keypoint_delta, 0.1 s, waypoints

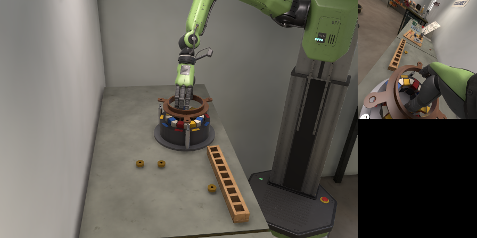R 43 574 1118, 1 100 3, -18 3 -98, 95, tips 22 7 127, 22 117 119, 4 118 124, -13 112 120. Base. Camera 725, 1 50 86, 100 -2 0

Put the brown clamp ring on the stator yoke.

R500499500500499505499500496t507465489i501505496m498514493r496515492 B483500498
